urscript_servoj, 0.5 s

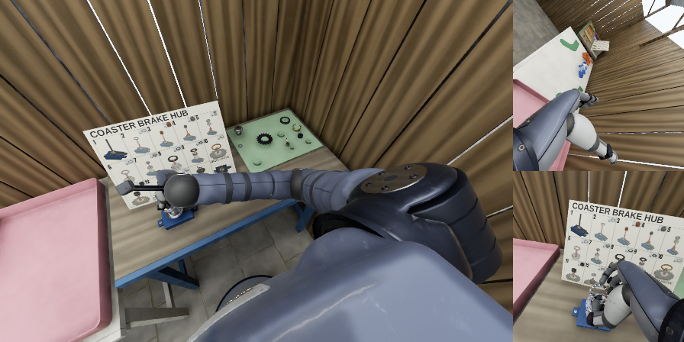R joints 35 18 -60 114 3 -85 96, 502 30 1004, 18 47 -87, 94 -34 1, 23, tips 17 21 107, 17 71 108, 6 45 62, -10 43 56, -22 42 51. L joints 28 16 24 143 -5 -95 114, 476 444 1338, 100 1 7, -2 -92 40, 96, tips 15 12 123, 21 -106 124, 4 -106 125, -13 -107 122, -28 -104 102. Torso joints 817. Base. Head -36 55. Camera 109 -43 1518, 47 -34 -82, -59 -80 0
servoj([0.6029, 0.3141, -1.0495, 1.9964, 0.0539, -1.4797, 1.6719]) # right
rq_move(195) # right
set_thumb([0.017, 0.021, 0.107]) # right
set_index([0.017, 0.071, 0.108]) # right
set_middle([0.006, 0.045, 0.062]) # right
set_ring([-0.010, 0.043, 0.056]) # right
set_little([-0.022, 0.042, 0.051]) # right
servoj([0.4816, 0.2786, 0.4275, 2.4917, -0.0920, -1.6597, 1.9855]) # left
rq_move(0) # left
set_thumb([0.015, 0.012, 0.123]) # left
set_index([0.021, -0.106, 0.124]) # left
set_middle([0.004, -0.106, 0.125]) # left
set_ring([-0.013, -0.107, 0.122]) # left
set_little([-0.028, -0.104, 0.102]) # left
set_torso([0.817])
set_base([0.000, 0.000, 0.0000])
set_head([-0.6359, 0.9532])

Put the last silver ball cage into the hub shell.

servoj([0.5720, 0.3203, -1.0610, 1.9760, 0.0210, -1.4433, 1.6860]) # right
rq_move(236) # right
set_thumb([0.017, 0.026, 0.106]) # right
set_index([0.018, 0.064, 0.106]) # right
set_middle([0.006, 0.044, 0.063]) # right
set_ring([-0.011, 0.043, 0.055]) # right
set_base([0.000, 0.000, -0.0003])
set_head([-0.6335, 0.9536])
